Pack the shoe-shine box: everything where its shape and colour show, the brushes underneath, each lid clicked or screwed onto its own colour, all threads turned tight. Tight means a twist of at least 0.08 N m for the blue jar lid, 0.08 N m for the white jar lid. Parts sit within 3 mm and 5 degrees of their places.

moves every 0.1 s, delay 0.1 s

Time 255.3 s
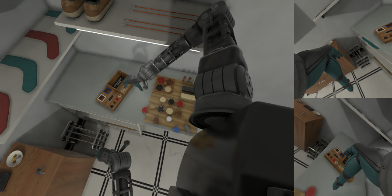C564 R483690360501600500403501524096t515488623i521606624m504606625r487607622e569577365 L453699258500600499597500476096t515512623i521394624m504394625r487393622e494643162 E424564

hold
E505500
E519500
E541500
E566500
E591500
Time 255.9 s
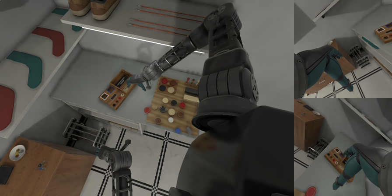C564 R488690360501600500404501528096t515488623i521606624m504606625r487607622e574577363 L454699260500600499596500472096t515512623i521394624m504394625r487393622e491643163 E428564

E614500
E634499
E651499
E665499
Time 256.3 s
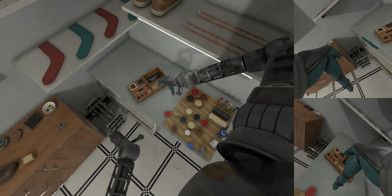C565 R537691352500600500421501562096t515488623i521606624m504606625r487607622e618578322 L468700271500600499579500439096t515512623i521394624m504394625r487393622e466644167 E453564

E675500
E681500
E682500
E679499
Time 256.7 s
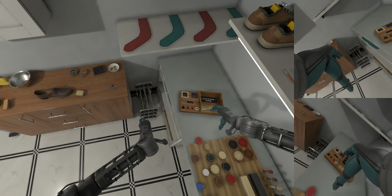C565 R603693305500600499482501598096t515488623i521606624m504606625r487607622e643580229 L497702290499600500518500402096t515512623i521394624m504394625r487393622e427646213 E495564

E672499
E661499
E646500
E627500
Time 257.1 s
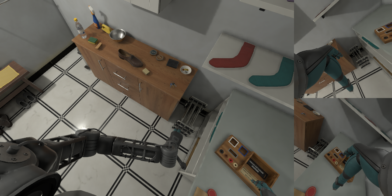C564 R623694212500600500556501583096t515488623i521606624m504606625r487607622e600581129 L538702275499600500445500417096t515512623i521394624m504394625r487393622e434647269 E538564

E605500
E580500
E554500
hold
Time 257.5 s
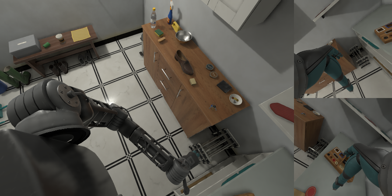C564 R596691150500600500590501544096t515488623i521606624m504606625r487607622e534578090 L553700247500600500411500455096t515512623i521394624m504394625r487393622e460644294 E566564

hold
hold
hold
hold
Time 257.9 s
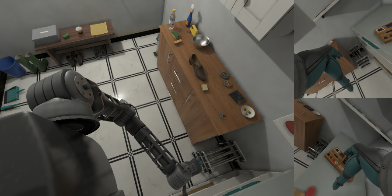C564 R588691139500600500595501530096t515488623i521606624m504606625r487607622e517578089 L560700241500600500405500469096t515512623i521394624m504394625r487393622e474644301 E572564

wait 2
B500500501
B500500504
B500500509
B500500514
B500500520
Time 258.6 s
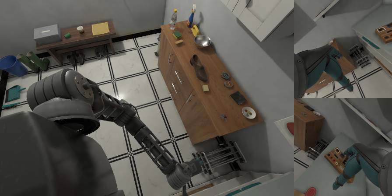C564 R588691139500600500595501531096t515488623i521606624m504606625r487607622e518578089 L559700241500600500405500469096t515512623i521394624m504394625r487393622e474644301 E572564

B500500525
B500500530
B500500535
B500500541
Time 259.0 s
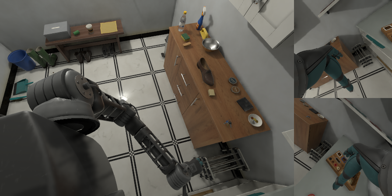C565 R587690143499600500595501532096t515488623i521606624m504606625r487607622e518577091 L558698245500600500406500467096t515512623i521394624m504394625r487393622e471642303 E572564

B500500546
B500500550
B500500554
B500500558
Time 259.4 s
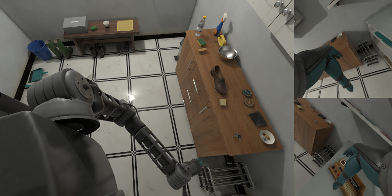C564 R585692142499600500594501533096t515488623i521606624m504606625r487607622e516579090 L554701243500600500406500467096t515512623i521394624m504394625r487393622e467645301 E572564

B500500562
B500500566
B500500569
B500500572
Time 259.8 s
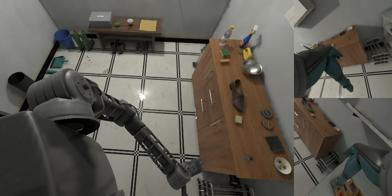C564 R588693143499600500594501533096t515488623i521606624m504606625r487607622e520580091 L557702245500600500406500466096t515512623i521394624m504394625r487393622e470646302 E572564

B500500576
B500500579
B500500581
B500500582
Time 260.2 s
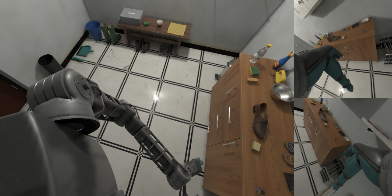C564 R591690142499600500594501534096t515488623i521606624m504606625r487607622e523578089 L559699243500600500406500465096t515512623i521394624m504394625r487393622e471643299 E572564

B500500584
B500500585
B500500586
B500500587
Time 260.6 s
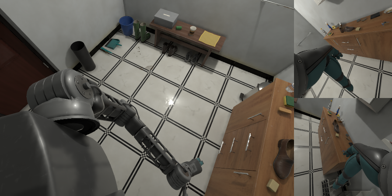C565 R588694143499600500594501535096t515488623i521606624m504606625r487607622e525580091 L554702243500600500407500464096t515512623i521394624m504394625r487393622e463646299 E572564

B500500588
B500500588
B500500587
B500500587
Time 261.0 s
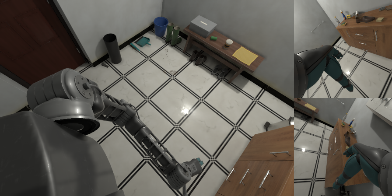C564 R584694141499600500594501533096t515488623i521606624m504606625r487607622e516581089 L553703242500600500406500466096t515512623i521394624m504394625r487393622e466647299 E572564

B500500586
B500500584
B500500582
B500500581
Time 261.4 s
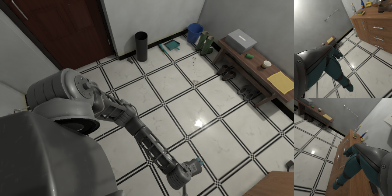C564 R588691145499600500594501534096t515488623i521606624m504606625r487607622e520578092 L556700246500600500406500466096t515512623i521394624m504394625r487393622e469644303 E572564

B500500579
B500500576
B500500573
B500500570
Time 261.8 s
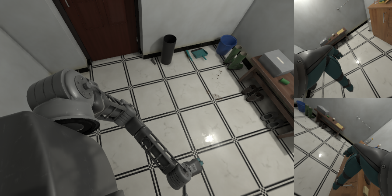C565 R592689142499600500594501534096t515488623i521606624m504606625r487607622e524576090 L560698244500600500406500465096t515512623i521394624m504394625r487393622e472642300 E572564

B500500566
B500500562
B500500559
B500500555
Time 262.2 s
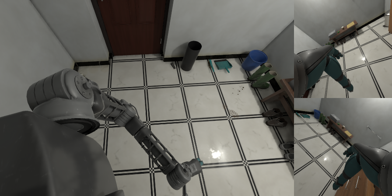C564 R586692143499600500595501532096t515488623i521606624m504606625r487607622e517579091 L556701245500600500406500467096t515512623i521394624m504394625r487393622e469645302 E572564

B500500550
B500500546
B500500541
B500500536
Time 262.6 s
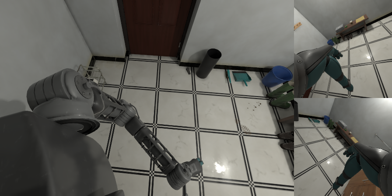C564 R581692142499600500595501531096t515488623i521606624m504606625r487607622e511579091 L552701244500600500405500468096t515512623i521394624m504394625r487393622e466645303 E572564

B500500531
B500500526
B500500521
B500500515
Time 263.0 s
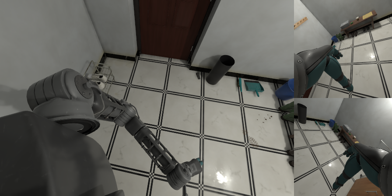C564 R580690138499600500595501531096t515488623i521606624m504606625r487607622e510577088 L552698241500600500405500469096t515512623i521394624m504394625r487393622e466643300 E572564

B500500510
hold
hold
hold
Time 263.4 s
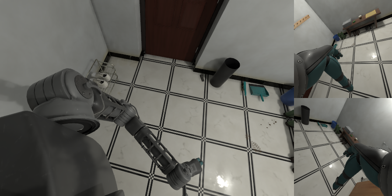C564 R579690137499600500595501530096t515488623i521606624m504606625r487607622e509577088 L552698240500600500405500470096t515512623i521394624m504394625r487393622e467643300 E572564

R500494500e498495498 L499493509
R500489501e497494498 L499486518
R500484502e485501496 L498479527
R501477501e469508493 L497472535
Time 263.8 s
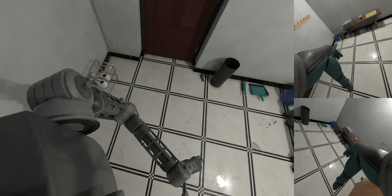C564 R579687137499600500595501530096t515488623i521606624m504606625r487607622e508575087 L552696244500600500405500470096t515512623i521394624m504394625r487393622e466642303 E572564

R500473500e463513494 L496466542
R500472500e465512496 L497464544
R500471500e470510498 L497464544
R500471500e477508500 L497464544
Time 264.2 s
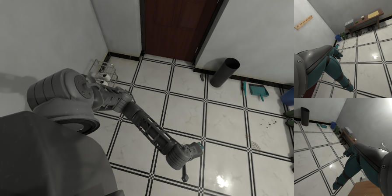C564 R579677137499600500596501530096t515488623i521606624m504606625r487607622e494580085 L550682260500600500405500470096t515512623i521394624m504394625r487393622e462638317 E572564

R500472500e480506500 L496464544
R500471500e481507501 L497464544500500500500
R500471500e482509502 L497465544
R500472500e484511503 L496465544
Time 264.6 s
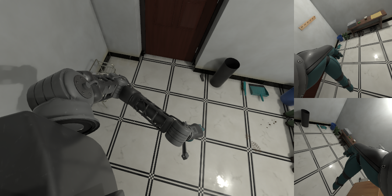C564 R579664137499600500595501530096t515488623i521606624m504606625r487607622e485583085 L549666279500600500405500470096t515512623i521394624m504394625r487393622e457630332 E572564

R500472500e486512504 L496464543
R500472500e488513504 L497464544
R500472500e490514505 L497465543
R500473500e492515505 L497467541
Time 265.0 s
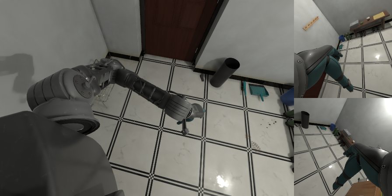C564 R579652137499600500595501530096t515488623i521606624m504606625r487607622e478588087 L547651298500600500405500470096t515512623i521394624m504394625r487393622e452619345 E572564

R500476500e495513505 L497471536
R501483500e498511504 L498478528
R500489500e499507503 L499486517
L500494507
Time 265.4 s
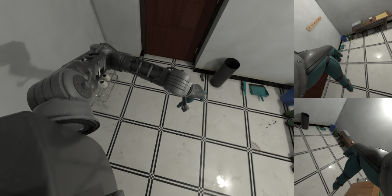C564 R579642137499600500595501530096t515488623i521606624m504606625r487607622e476594089 L546639313500600500405500470096t515512623i521394624m504394625r487393622e446607353 E572564

hold
hold
hold
hold
R500502500 L500502500
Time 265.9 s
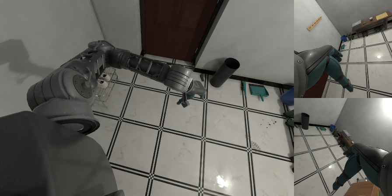C564 R579641137499600500595501530096t515488623i521606624m504606625r487607622e476595089 L546637315500600500405500470096t515512623i521394624m504394625r487393622e446605354 E572564

R500505500e500505500 L500505500e499505500
R500509500e500510500 L500509500e500510500
R500512500e500513500 L500512500e500513501
R500515500e500516500 L500514500e500516501
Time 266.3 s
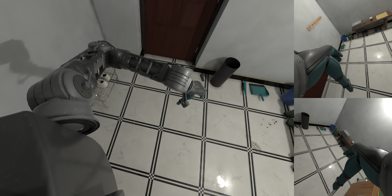C564 R583639142499600500595501531096t515488623i521606624m504606625r487607622e481592093 L549636319500600500405500469096t515512623i521394624m504394625r487393622e448603357 E572564

R500518500e500519500 L500518500e500519500
R500522500e500520500 L500522500e499521500
R500524500e500520500 L500525500e498521500
R500525500e500521500 L500525500e498521500
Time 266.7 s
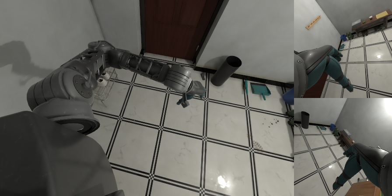C564 R587648139499600500595501531096t515488623i521606624m504606625r487607622e485599089 L552644316500600500405500468096t515512623i521394624m504394625r487393622e451610353 E572564

R500522500e500521500 L500522500e499521500
R500521500e500521500 L500521500e499521500
R500520500e499520500 L500520500e500521500
R500521500e500520500 L500520500e500520500
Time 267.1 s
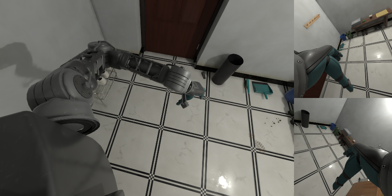C565 R586646138499600500596501530096t515488623i521606624m504606625r487607622e483597090 L554642316500600500405500470096t515512623i521394624m504394625r487393622e453608355 E572564

R500519500e500520500 L500519500e500520500
R500520500e500520500 L500520500e500520500
R500519500e500520500 L500520500e500520500
R500519500e500520500 L500519500e500520500
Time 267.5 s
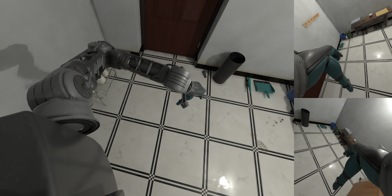C564 R585648139499600500595501530096t515488623i521606624m504606625r487607622e482598091 L553644316500600500405500470096t515512623i521394624m504394625r487393622e452610356 E572564

R500519500e500520500 L500519500e500519500
R500519500e500520500 L500519500e500519500
R500519500e500520500 L500519500e500519500
R500519500e500519500 L500519500e500519500
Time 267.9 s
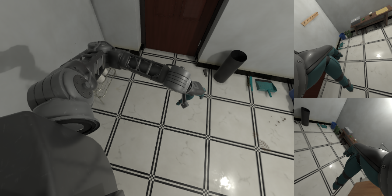C564 R585645138499600500595501530096t515488623i521606624m504606625r487607622e482596090 L551641315500600500405500469096t515512623i521394624m504394625r487393622e450607354 E572564

R500520500e500519500 L500520500e500519500
R500520500e500519500 L500520500e500520500
R500520500e500520500 L500520500e500520500
R500520500e500520500 L500520500e500520500
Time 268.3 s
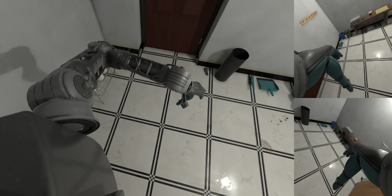C564 R585645137499600500595501530096t515488623i521606624m504606625r487607622e482596089 L552641314500600500405500469096t515512623i521394624m504394625r487393622e451607353 E572564

R500520500e500520500 L500520500e500520500
R500519500e500520500 L500519500e500520500
R500519500e500519500 L500519500e500520500
R500519500e500519500 L500519500e500519500
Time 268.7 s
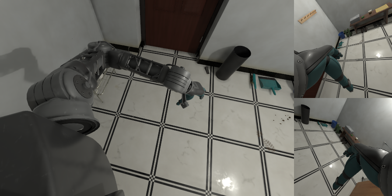C564 R582645138499600500595501531096t515488623i521606624m504606625r487607622e480596089 L547641315500600500405500468096t515512623i521394624m504394625r487393622e446607353 E572564

R500519500e500519500 L500519500e500519500
R500519500e500519500 L500519500e500519500
R500519500e500519500 L500519500e500519500
R500518500e500519500 L500518500e500519501
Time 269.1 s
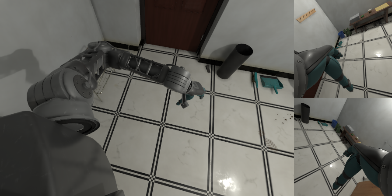C564 R584648138499600500595501530096t515488623i521606624m504606625r487607622e481598089 L551644315500600500405500469096t515512623i521394624m504394625r487393622e449609353 E572564

R500519500e500520500 L500519500e500520501
R500521500e500521500 L500521500e500521500
R500521500e500521500 L500521500e500521500
R500521500e500521500 L500521500e500521500
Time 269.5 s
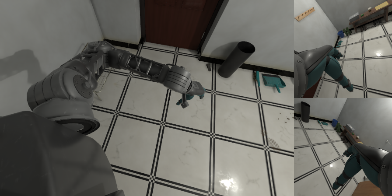C564 R584645139499600500595501530096t515488623i521606624m504606625r487607622e481596090 L550641316500600500405500469096t515512623i521394624m504394625r487393622e449607355 E572564

R500521500e500521500 L500521500e500521500
R500520500e500521500 L500520500e500521500
R500521500e500521500 L500520500e500521500
R500521500e500521500 L501520500e500521500
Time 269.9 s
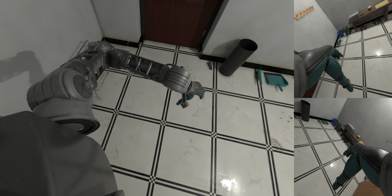C564 R584646139499600500595501531096t515488623i521606624m504606625r487607622e481597090 L549642316500600500405500469096t515512623i521394624m504394625r487393622e448608354 E572564

R500520500e500520500 L500520500e500520500
R500517500e500519500 L500518500e500519501
R500515500e500519500 L500515500e501519501
R500512500e500516500 L500511500e501516501
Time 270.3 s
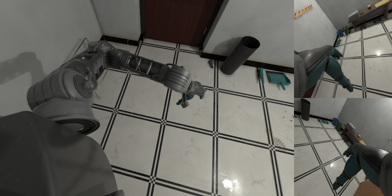C565 R588645137499600500595501530096t515488623i521606624m504606625r487607622e485596089 L555641315500600500405500469096t515512623i521394624m504394625r487393622e454607353 E572564

R500508500e500510500 L500508500e500510501
hold
hold
hold
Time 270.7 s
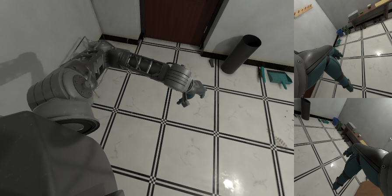C564 R586644140499600500595501532096t515488623i521606624m504606625r487607622e484597090 L550640317500600500405500468096t515512623i521394624m504394625r487393622e449608354 E572564

B500500502
B500500506
B500500511
B499500517
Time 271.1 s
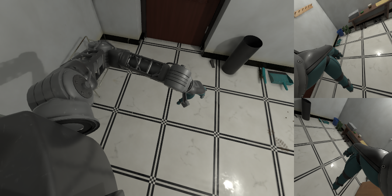C564 R587644141499600500595501532096t515488623i521606624m504606625r487607622e484597090 L550640317500600500405500467096t515512623i521394624m504394625r487393622e449608354 E572564

B499501522
B499501528
B499500533
B499501538
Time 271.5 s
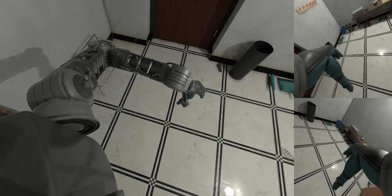C563 R588639144499600500594501533096t515488623i521606624m504606625r487607622e485592092 L549635320500600500406500466096t515512623i521394624m504394625r487393622e449603356 E572564

B499501543
B499501548
B499501553
B498501557
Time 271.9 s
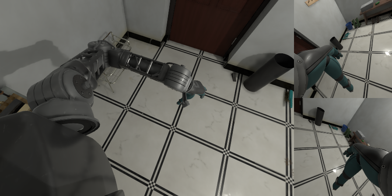C564 R586645140499600500595501532096t515488623i521606624m504606625r487607622e481598088 L548641316500600500406500467096t515512623i521394624m504394625r487393622e449609353 E572564

B498502562
B498503565
B498503569
B498503572
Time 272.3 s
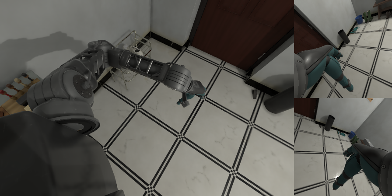C564 R585642142499600500595501532096t515488623i521606624m504606625r487607622e479595091 L548638318500600500405500468096t515512623i521394624m504394625r487393622e450606356 E572564

B498503575
B498503578
B498504581
B498504583
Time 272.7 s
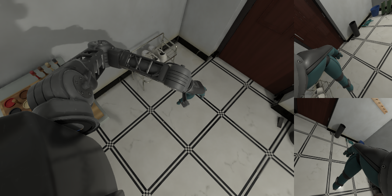C563 R589642147499600500594501533096t515488623i521606624m504606625r487607622e484596094 L549638323500600500406500466096t515512623i521394624m504394625r487393622e451606358 E572564

B498504584
B499505585
R500500500 B499505586
B499505587
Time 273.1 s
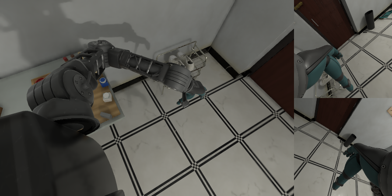C564 R585644140499600500594501533096t515488623i521606624m504606625r487607622e480597088 L547640317500600500406500467096t515512623i521394624m504394625r487393622e449608353 E572564

B500505588
B500505588
B500505587
B500505586
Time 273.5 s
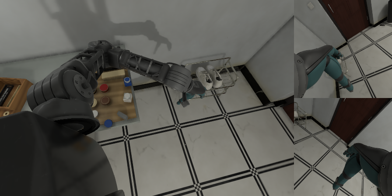C564 R586642144499600500594501533096t515488623i521606624m504606625r487607622e480595091 L547638320500600500406500467096t515512623i521394624m504394625r487393622e449606356 E572564

B500505585
B501504583
B502504581
B502504579
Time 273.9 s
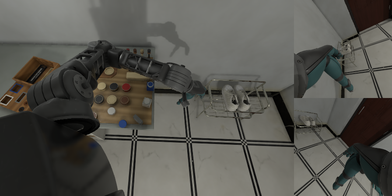C564 R589645142499600500595501533096t515488623i521606624m504606625r487607622e484598089 L551641318500600500406500467096t515512623i521394624m504394625r487393622e453609354 E572564

B501504577
B501504574
B502503571
B502502567
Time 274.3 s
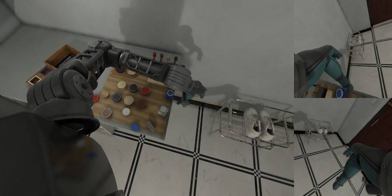C564 R589640145499600500594501533096t515488623i521606624m504606625r487607622e485593092 L550636321500600500406500466096t515512623i521394624m504394625r487393622e452604357 E572564

B502502563
B502502559
B501502555
B501502551
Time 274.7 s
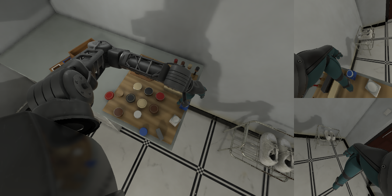C564 R588645142499600500594501533096t515488623i521606624m504606625r487607622e484599090 L549641318500600500406500466096t515512623i521394624m504394625r487393622e450609355 E572564

B502501546
B502501541
B501501536
B500501531
